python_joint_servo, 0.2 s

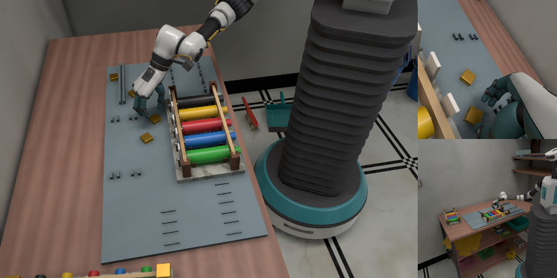R joints 9 43 82 27 -58 26, 472 -557 878, 0 0 -100, 89 -46 0, 35, tips 15 22 124, 23 72 125, 6 72 125, -10 40 66, -21 39 60. Torso joints 408. Base. Camera 1183 -110 1621, -64 -23 -73, -34 94 -1
arm.servo_j([0.160, 0.757, 1.425, 0.478, -1.020, 0.452])
arm.gripper.move(0.035)
arm.move_thumb(0.015, 0.022, 0.124)
arm.move_index(0.023, 0.072, 0.125)
arm.move_middle(0.006, 0.072, 0.125)
arm.move_ring(-0.010, 0.040, 0.066)
arm.move_little(-0.021, 0.039, 0.060)
torso.move(0.408)
base.move(0.000, 0.000, 0.000)

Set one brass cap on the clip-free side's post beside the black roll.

arm.servo_j([0.164, 0.739, 1.409, 0.463, -1.008, 0.446])
arm.gripper.move(0.036)
arm.move_middle(0.006, 0.073, 0.125)
arm.move_ring(-0.010, 0.040, 0.065)
